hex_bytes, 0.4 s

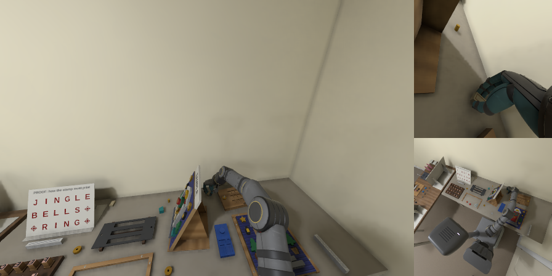R 10 626 631, 0 100 0, -76 0 65, 15, tips 13 25 104, 19 52 105, 5 53 105. Base. Camera 643, 0 39 92, 100 0 0

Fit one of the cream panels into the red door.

84180D7FD7EE7EF903FFF7FC7E380880681680F802810805800800800
